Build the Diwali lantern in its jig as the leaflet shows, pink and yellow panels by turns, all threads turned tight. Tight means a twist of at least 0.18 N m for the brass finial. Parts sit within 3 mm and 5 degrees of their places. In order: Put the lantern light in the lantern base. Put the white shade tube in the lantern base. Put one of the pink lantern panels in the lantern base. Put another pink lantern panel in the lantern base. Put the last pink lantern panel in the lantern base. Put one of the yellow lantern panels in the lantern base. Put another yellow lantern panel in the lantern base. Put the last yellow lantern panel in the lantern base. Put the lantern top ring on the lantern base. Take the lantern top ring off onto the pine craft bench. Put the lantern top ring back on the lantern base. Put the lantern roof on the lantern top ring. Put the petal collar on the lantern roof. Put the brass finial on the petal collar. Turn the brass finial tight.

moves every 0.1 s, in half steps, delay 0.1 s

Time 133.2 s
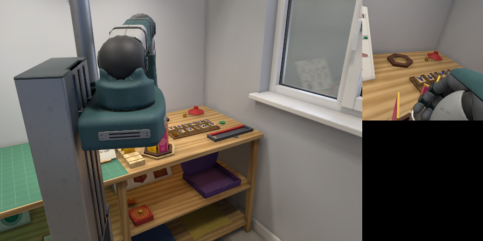C522 R457636585467591525543490590018t516530624i521563625m504564625e466515502

R462498505495470476500
R461498506495470476500
R461496506497470475500
R460498504497470477500
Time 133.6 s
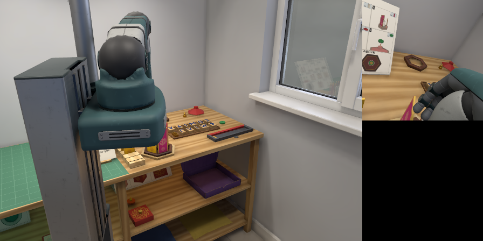C522 R451636586477596517524489596018t516530624i521563625m504564625e463514502

R462498503497470477500
R461498502497468477500
R459498503497468477500
R461498502497468477500
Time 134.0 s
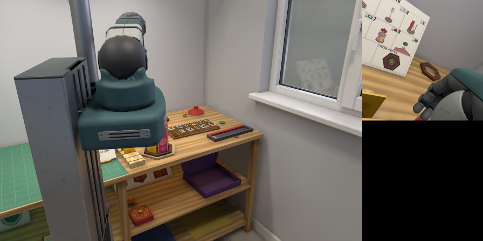C522 R443635587493599511497489599018t516530624i521563625m504564625e457515502

R461500502497468477500
R462500501498470479500
R460500500498470479500
R460498500498468479500
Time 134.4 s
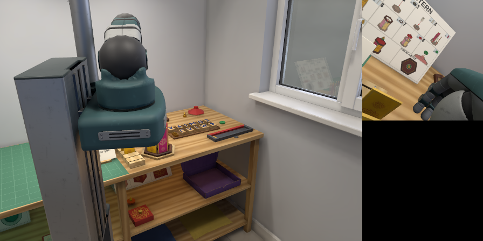C522 R437636587505599509476492597018t516530624i521563625m504564625e454515502

R462498499498468479500
R466498499499470480500
R472500498499476485500
R479500497499484489500
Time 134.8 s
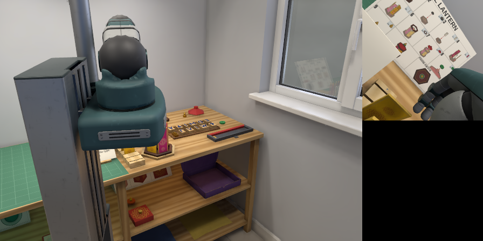C522 R430635587517598510455499589018t516530624i521563625m504564625e450517501

R487500497500492496500
hold
hold
R500498500500500500500
R498502501
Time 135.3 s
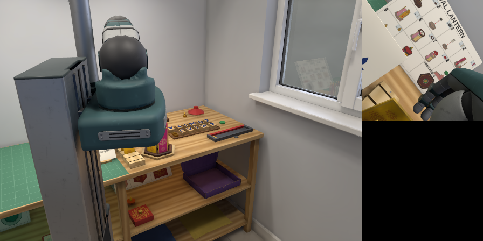C522 R428635587520597511451500587018t516530624i521563625m504564625e448517501

R487514506500498500500
R478528509500496500500
R478534509502496499500
R485536505
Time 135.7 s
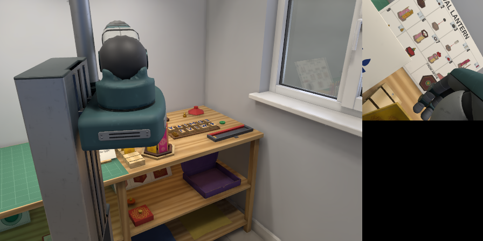C522 R425639588520597511449500586018t516530624i521563625m504564625e447521501

R492536502
R497532499
R500520500
R500508500
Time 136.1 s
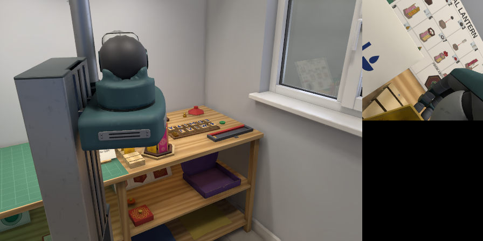C522 R424646589520597512448500586018t516530624i521563625m504564625e446529501

R500500500500500500500
hold
hold
Rt500505500i500495500m500495500
hold
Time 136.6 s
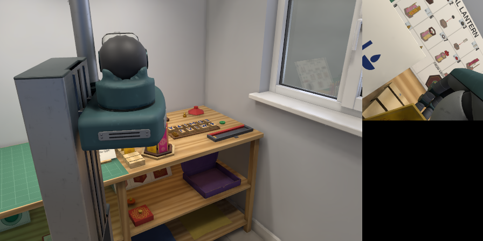C522 R424646589520597512448500586018t516530624i521563625m504563625e446530501

Rt500505500i500495500m500495500
Rt500504500i500495500m500495500
Rt499504500i500495500m500495500
Rt499504500i500495500m500495500
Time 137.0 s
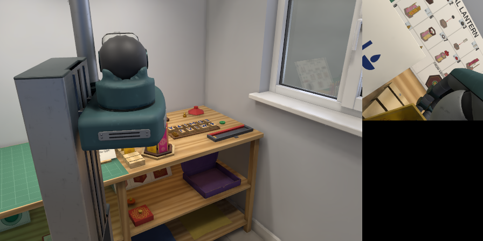C522 R424646589520597512448500586005t516536624i522557626m504557625e446530501

Rt500504500i500494500m500495500
Rt500503499i499498499m500499499
Rt501509496i499495497m500498498
Rt502515494i499492496m500497497
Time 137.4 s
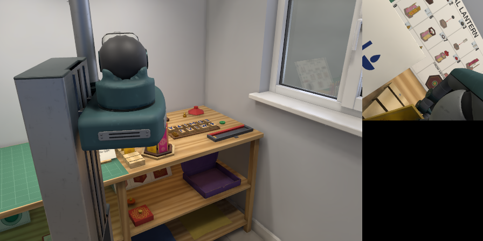C522 R424646589520597512448500586001t515537625i521553626m504554626e446530501

Rt502515494i499491496m501495498
Rm501495498
Ri499490496
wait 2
R499480498
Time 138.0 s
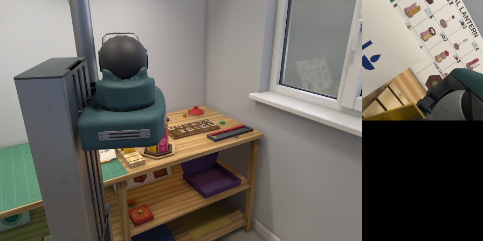C522 R424646589520597512448500586000t515539624i521553625m505554625e446530501

R499462498
R500454500
R500462500
R500476500
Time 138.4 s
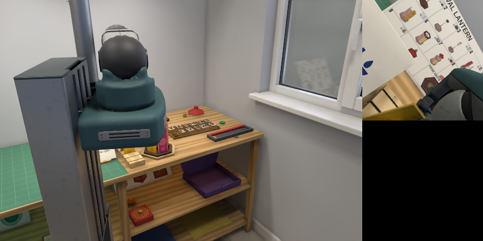C522 R424640589520597512448500586000t515540624i521553625m505554625e446524501

R500490500
hold
hold
R500478500
R500454500
